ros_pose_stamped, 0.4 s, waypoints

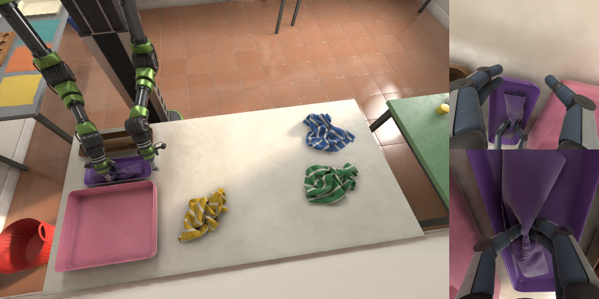R 583 -52 21, 2 0 -100, -100 1 -2, 0, tips 0 -8 142, 12 8 145, -12 10 145. L 571 178 78, 1 1 -100, 99 14 1, 69, tips 0 44 145, 12 -42 146, -12 -43 147. Base. Camera 1037 472 1057, -44 5 -90, 15 99 -1
right_pose: {position: {x: 0.5831, y: -0.0524, z: 0.0207}, orientation: {x: -0.704, y: 0.710, z: -0.009, w: 0.007}}
right_gripper: {position: 0.0000}
right_thumb: {thumb_x: 0.0000, thumb_y: -0.0077, thumb_z: 0.1418}
right_index: {index_x: 0.0115, index_y: 0.0083, index_z: 0.1448}
right_middle: {middle_x: -0.0115, middle_y: 0.0097, middle_z: 0.1451}
left_pose: {position: {x: 0.5713, y: 0.1781, z: 0.0781}, orientation: {x: 0.657, y: 0.754, z: 0.004, w: 0.001}}
left_gripper: {position: 0.0694}
left_thumb: {thumb_x: 0.0000, thumb_y: 0.0439, thumb_z: 0.1453}
left_index: {index_x: 0.0115, index_y: -0.0424, index_z: 0.1462}
left_middle: {middle_x: -0.0115, middle_y: -0.0428, middle_z: 0.1466}
base: {forward: 0.0000, left: 0.0000, turn_left: 0.000}

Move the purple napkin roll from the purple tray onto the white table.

right_pose: {position: {x: 0.5815, y: -0.0529, z: 0.0270}, orientation: {x: -0.704, y: 0.710, z: -0.007, w: 0.005}}
right_thumb: {thumb_x: 0.0000, thumb_y: 0.0014, thumb_z: 0.1378}
right_index: {index_x: 0.0115, index_y: 0.0004, index_z: 0.1416}
right_middle: {middle_x: -0.0115, middle_y: -0.0001, middle_z: 0.1411}
left_gripper: {position: 0.0700}
left_thumb: {thumb_x: 0.0000, thumb_y: 0.0436, thumb_z: 0.1453}
left_index: {index_x: 0.0115, index_y: -0.0422, index_z: 0.1463}
left_middle: {middle_x: -0.0115, middle_y: -0.0431, middle_z: 0.1466}
base: {forward: 0.0000, left: -0.0001, turn_left: 0.000}
